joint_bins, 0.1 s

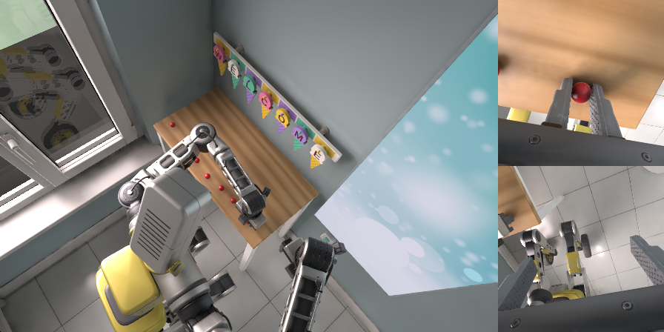R joints -11 141 46 94 145 -105 39, 330 -233 286, 0 0 -100, 0 -100 0, 110. L joints 97 16 -88 107 98 -92 98, 352 -3 12, 0 0 -100, 12 -99 0, 21. Torso joints 158. Base. Camera 98 -226 1178, 29 32 -90, 84 -54 8

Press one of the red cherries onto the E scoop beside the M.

128 128 128 128 128 128 128 255 133 127 131 127 130 124 128 0 128 128 128 128
